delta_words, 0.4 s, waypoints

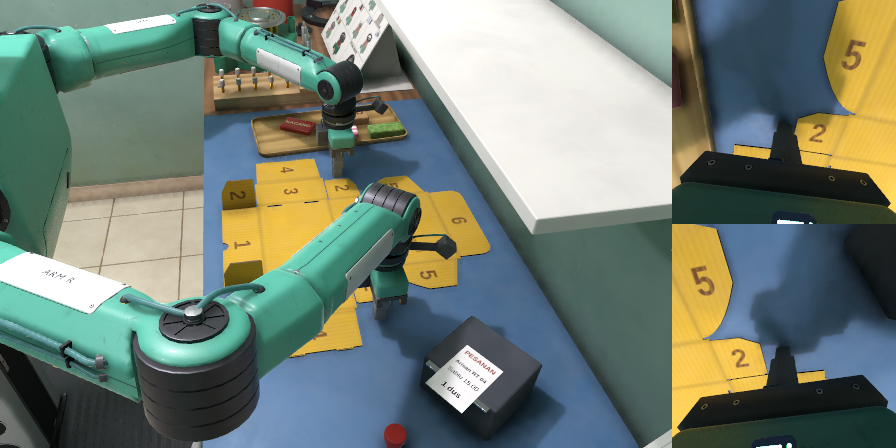R 76 694 595, 0 100 0, 18 0 -98, 0. L 7 694 991, -1 100 1, 17 1 -99, 0. Base. Camera 706, 0 65 76, 100 -1 0

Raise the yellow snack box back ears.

R left 2 down 1 away 10 tipaway 0 L right 3 down 2 near 21 tipright 1 B500500500
